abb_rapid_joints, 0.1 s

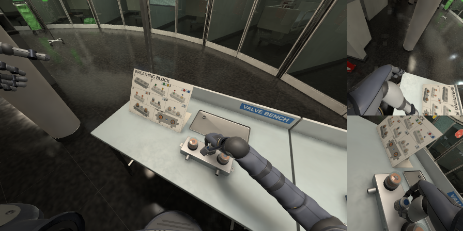R joints 20 36 -42 122 21 -78 35, 457 -124 82, -1 0 -100, 95 31 0, 14, tips 15 27 124, 15 66 125, 7 45 63, -10 42 56, -22 42 51. L joints 35 112 5 128 95 -93 149, 393 409 509, 71 -27 -65, 6 -90 43, 96, tips 15 12 123, 21 -106 124, 4 -106 125, -13 -107 122, -28 -104 102. Torso joints 767. Base. Camera 129 10 659, 68 8 -73, 12 -99 0
T_ROB_R: MoveAbsJ [20.2,35.7,-42.1,122.4,21.3,-78.0,35.1], vmax, fine, tool0;
T_ROB_R: g_MoveTo 14.1;
T_ROB_R: Set_thumb [14.9,26.6,124.1];
T_ROB_R: Set_index [15.4,66.3,125.0];
T_ROB_R: Set_middle [6.7,45.1,62.8];
T_ROB_R: Set_ring [-9.9,42.0,56.5];
T_ROB_R: Set_little [-22.0,41.7,51.3];
T_ROB_L: MoveAbsJ [35.1,111.9,4.7,127.7,95.4,-92.7,148.7], vmax, fine, tool0;
T_ROB_L: g_MoveTo 96.0;
T_ROB_L: Set_thumb [15.0,12.0,123.1];
T_ROB_L: Set_index [21.1,-105.7,124.2];
T_ROB_L: Set_middle [4.0,-106.2,125.3];
T_ROB_L: Set_ring [-12.6,-106.9,121.5];
T_ROB_L: Set_little [-28.2,-104.4,102.2];
Set_torso [767.4];
Set_base [0.0,0.0,0.0];

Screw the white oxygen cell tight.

T_ROB_R: MoveAbsJ [18.2,25.4,-42.4,121.9,1.9,-94.9,54.1], vmax, fine, tool0;
T_ROB_R: g_MoveTo 0.2;
T_ROB_R: Set_thumb [15.9,40.0,120.5];
T_ROB_R: Set_index [17.0,53.8,121.6];
T_ROB_R: Set_middle [6.7,44.6,63.0];
T_ROB_R: Set_ring [-9.9,42.9,55.6];
T_ROB_R: Set_little [-21.6,41.7,51.3];
T_ROB_L: MoveAbsJ [34.9,112.0,4.7,127.6,95.4,-92.6,148.7], vmax, fine, tool0;
Set_base [-0.3,0.0,0.0];
